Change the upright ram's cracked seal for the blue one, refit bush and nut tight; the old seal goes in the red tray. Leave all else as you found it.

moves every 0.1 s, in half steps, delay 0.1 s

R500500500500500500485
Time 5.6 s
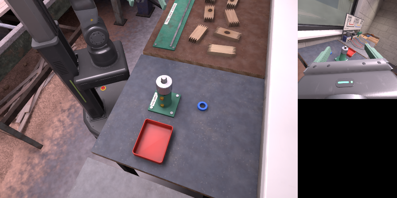C558 R491594404525507403410464474110e409536437

R500502488511512483500
R500508470527530453500
R502512458535544435500
R500512454534552426500
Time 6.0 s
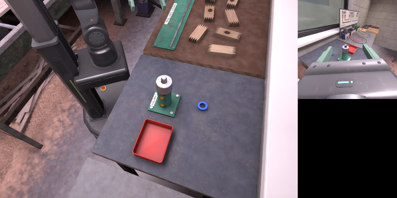C558 R491596398509518402401496490095e412536439

R501512456531556423500
R501514456528558423500
R502514458522560424500
R502514458516564425500
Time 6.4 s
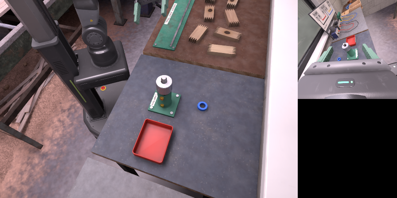C558 R491598389486538408415544531095e418535441

R503514460512568427500
R504516461511570430500
R505516460506572433500
R505516460502574435500
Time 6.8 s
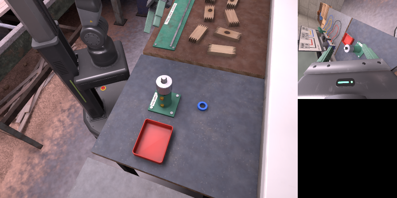C558 R492602380468558425476571566095e426535441

R506516462501576436500
R506516462500580438500
R507518464498582444500
R507520464498584446500
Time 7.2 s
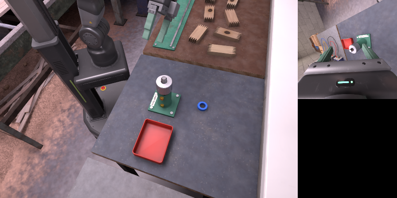C558 R493606371462576447549565558095e434536438

R508520466496586447500
R510520465496586452500
R510522465498588455500
R510524465498590455500
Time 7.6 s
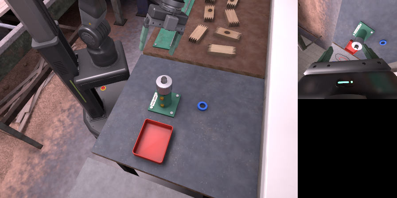C558 R496611363466589470592537507095e441538433

R511524466498592460500
R512526468499592462500
R514528467501592465500
R512528468504594466500
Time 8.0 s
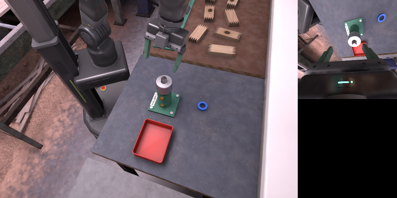C558 R498617355481597489581509442095e445539426

R510528474506584469500
R508522482505568476500
R506514490503546485500
R502508495502522492500
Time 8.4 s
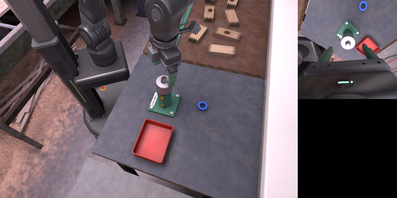C558 R501622350498600499536500407095e446540420

R500502500501508497500
hold
hold
hold
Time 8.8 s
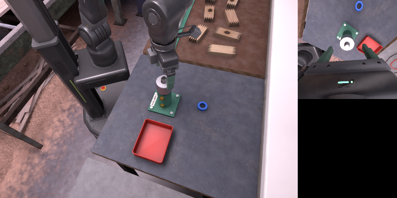C558 R501623349500600500530500405095e446541420

hold
hold
R497498504
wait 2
R498502501500500500481
R498518501
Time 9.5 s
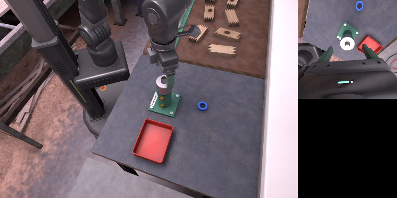C558 R501623349500600500530500405095e446540420

R499534503
R499546503
R497550502
R497548502
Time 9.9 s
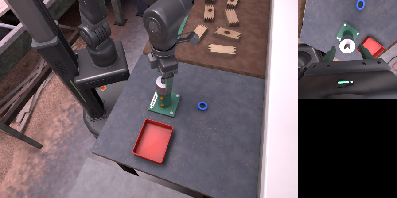C558 R501630350500600500530500405076e447541419

R499542503499500498500
R499528503
R498512501
R498504501
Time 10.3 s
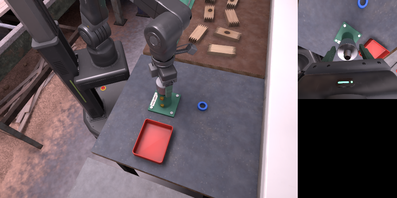C558 R501639350500600500530500405076e449542417

hold
hold
R499498503500500500470
hold
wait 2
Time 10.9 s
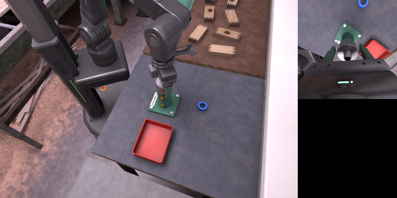C558 R501640350500600500530500405076e449542417

hold
hold
hold
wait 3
R499498503500454500500
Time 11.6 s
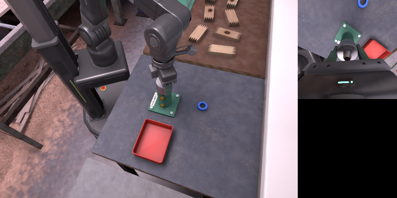C558 R501640349500600500530500405058e449542417

R499498503500410500500
R499498503500394500500
R497498504500392500500
R497498504500392500500
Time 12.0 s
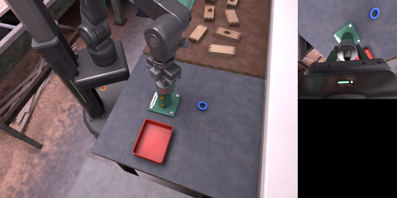C558 R501640349500600500581500441058e449542417

R497498504500392500500
R497498504500392500500
R497498504500394500500
R497498504500394500500
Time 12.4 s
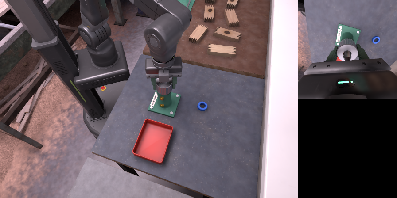C558 R501640349500600500598500519058e449542417

R497498504500394500500
R497498504500394500500
R497498504500392500500
R497498504500392500500
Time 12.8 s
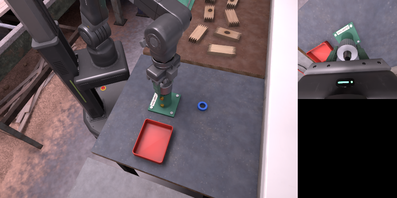C558 R501640349500600500554500584058e449542417

R497498504500394500500
R497498504500394500500
R497498504500394500500
R497498504500394500500
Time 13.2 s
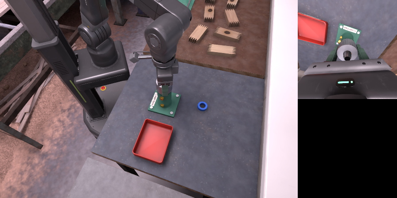C558 R501640349500600500486500599058e449542417

R497498504500394500500
R497498504500392500500
R497498504500392500500
R497498504500394500500
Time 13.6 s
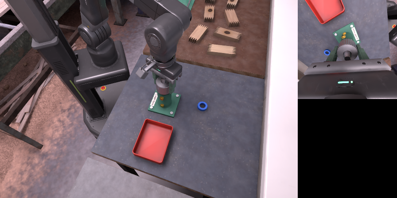C558 R501639349500600500419500558058e449542417

R497498504500394500500
R497498504500394500500
R497498504500398500514
R497498504500428500500
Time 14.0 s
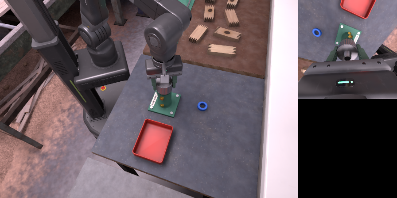C558 R501639349500600500404500472058e449542417

R497498504500462500500
R497498504500484500500
hold
hold
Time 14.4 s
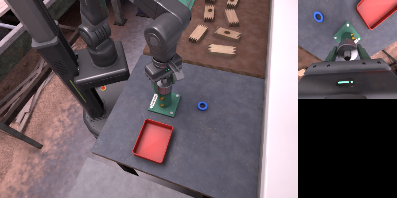C558 R501639350500600500415500447072e449542417

R500500500
hold
hold
hold
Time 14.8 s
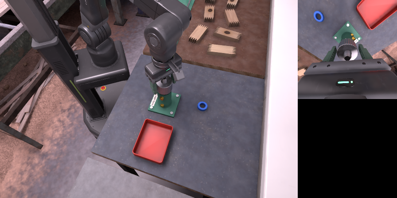C558 R501639350500600500415500447072e449542417

R498498501500546500500
R498498501500590500500
R499500503500606500500
R499500503500606500500
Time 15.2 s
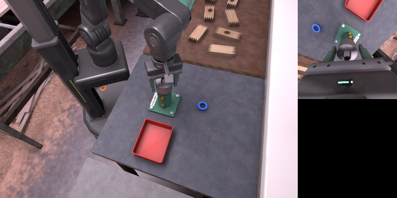C558 R500639350500600500401500488072e449542417

R499498503500606500500
R500498500500606500500
R500498500500608500500
R499500503500608500500
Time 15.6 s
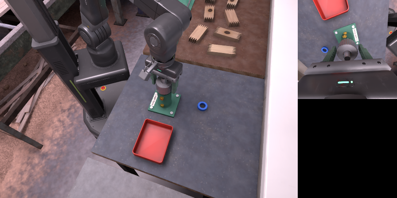C558 R501639349500600500423500564072e449542417

R499500503500606500500
R499498503500606500500
R498498501500606500500
R498498501500606500500
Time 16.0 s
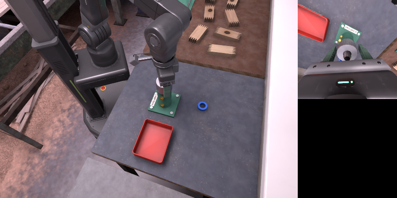C558 R501639350500600500493500600072e449542417

R500500500500608500500
R501500502500608500500
R499498503500606500500
R499498503500606500500
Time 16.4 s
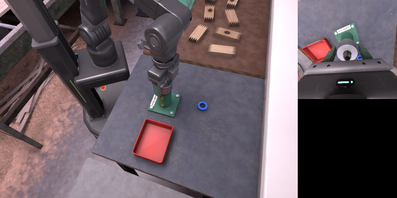C558 R501639349500600500568500573072e449542416

R498498501500606500500
R498500501500606500500
R499500503500606500500
R501498502500606500500
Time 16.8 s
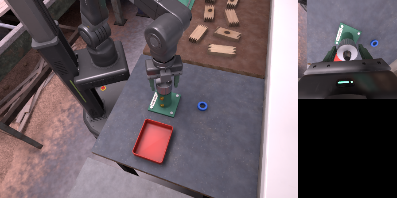C558 R501639349500600500600500501072e449542416

R500498500500608500500
R498498501500608500500
R499500503500606500500
R499500503499600498475
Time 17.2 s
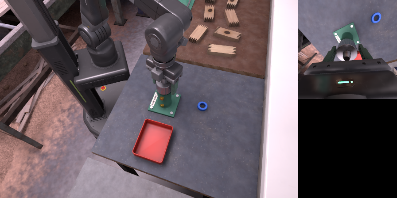C558 R501639349500600500562500421072e450542416

R499498503500572500500
R498498501500538500500
R500498500500514500500
R500498500500504500500
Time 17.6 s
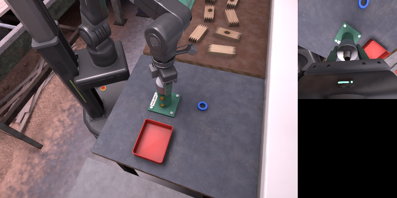C558 R501639350500600500531500405058e450542416

hold
hold
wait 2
R500498500500454500500
R500498500500408500500
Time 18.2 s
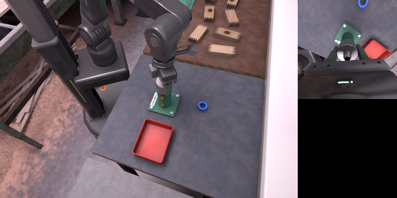C558 R501639350500600500534500406058e450542416

R500498500499392498500
R500498500499392498500
R500498500499392498500
R500498500499390498500
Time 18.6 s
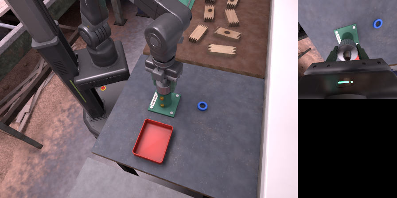C558 R501639350500600500591500458058e450542416

R500498500500390500500
R500498500500390500500
R502498499500390500500
R502498499502392499500
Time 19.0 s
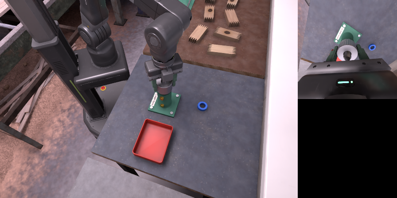C558 R501639350500600500593500537058e449542417

R502498499502392499500
R502498499502390499500
R503498501502390499500
R503498501502390499500
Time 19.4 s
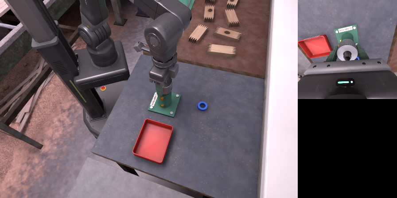C558 R500639350500600500537500593058e449542416

R503498501502390499500
R503498501502392499500
R503498501502392499500
R503500501502390499500
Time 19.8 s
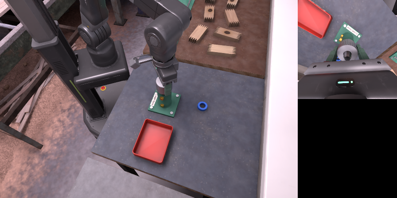C558 R500639349500600500459500591058e449542417

R501500502500390500500
R501500502500390500500
R501500502500390500500
R501500502500392500500
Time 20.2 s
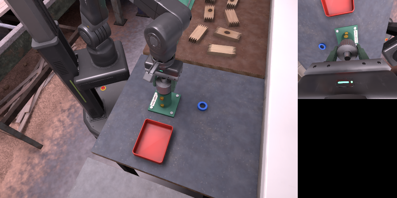C558 R501639349500600500405500531058e449542417

R501500502500394500500
R501500502500398500513
R501500502500428500500
R501500502500462500500
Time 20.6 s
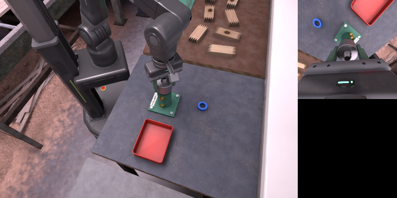C558 R501639349500600500410500457058e449542417

R499500503500484500500
hold
R499498503
hold
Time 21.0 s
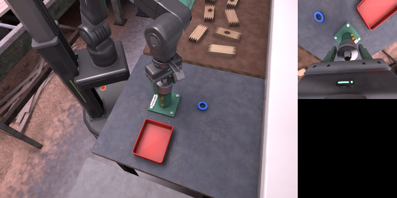C558 R501639349500600500415500447071e449542417

hold
hold
R498498501500546500500
R498498501500590500500
R499498503500606500500
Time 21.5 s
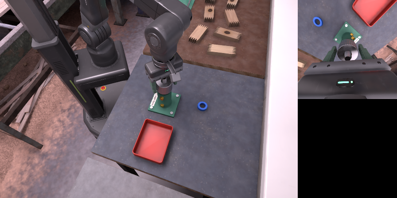C558 R501639349500600500405500469071e449542417

R499500503500606500500
R499500503500606500500
R498498501500606500500
R498498501500608500500
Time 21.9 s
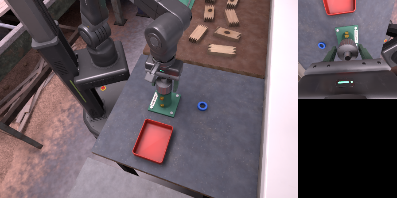C558 R501639349500600500417500555071e449542417

R498498501500608500500
R499500503500606500500
R499500503500606500500
R499498503500606500500
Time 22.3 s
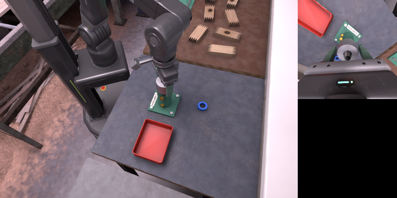C558 R501639349500600500483500599071e449542417

R498498501500606500500
R498498501500606500500
R499498503500608500500
R499498503500608500500
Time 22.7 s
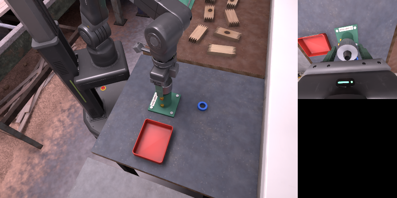C558 R501639349500600500552500586071e449542417

R499500503500606500500
R500500500500606500500
R500500500500606500500
R498498501500606500500
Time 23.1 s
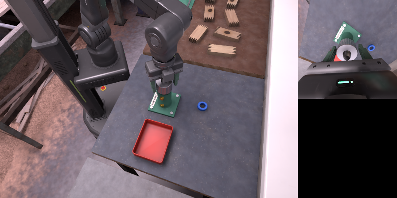C558 R501639349500600500598500521071e450542416

R499498503500606500500
R499498503499608498500
R499500503499608498500
R498498501500606500500
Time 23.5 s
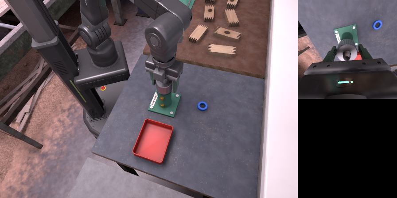C558 R501639349500600500576500435071e449542417

R498498501500600500475
R499500503500572500500
R499500503500538500500
R498498501500514500500
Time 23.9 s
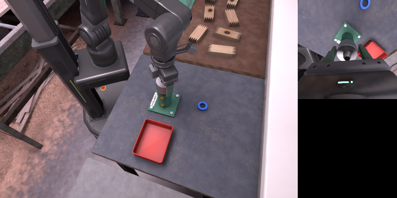C558 R501639349500600500533500406068e449542417

hold
hold
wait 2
R500498500500456500500
R500498500500410500500
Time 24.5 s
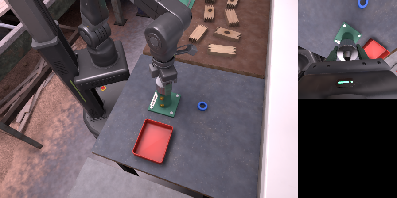C558 R501639350500600500534500406058e450542416

R500498500500394500500
R500498500500392500500
R500498500500390500500
R500498500500390500500
